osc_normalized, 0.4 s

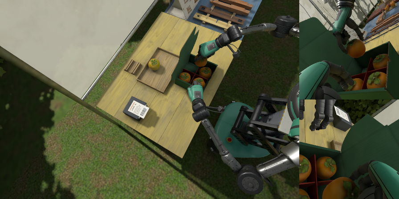R 595 -49 964, 20 -8 -98, 66 75 7, 45, tips 15 6 125, 15 87 126, 6 45 63, -10 43 56, -22 42 51. L 539 146 935, 21 -36 -91, -46 78 -42, 40, tips 15 -19 125, 24 -74 125, 6 -74 125, -10 -40 66, -22 -39 59. Base. Camera 520 545 1809, 25 -24 -94, -86 -50 -10

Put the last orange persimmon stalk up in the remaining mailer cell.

[0.100, -0.005, -0.033, -0.012, -0.003, 0.001, 0.36, 0.000, 0.000, 0.000, 0.000, 0.000, 0.000, 0.000, 0.000, 0.000, 0.000, 0.000, 0.000, 0.000, 0.000, 0.000, 0.000, 0.000, 0.000, 0.000, 0.000, 0.000, 0.17, 0.000, 0.000, 0.000, 0.000, 0.000, 0.000, 0.000, 0.000, 0.000, 0.000, 0.000, 0.000, 0.000, 0.000, 0.000, 0.000, 0.000, 0.000]
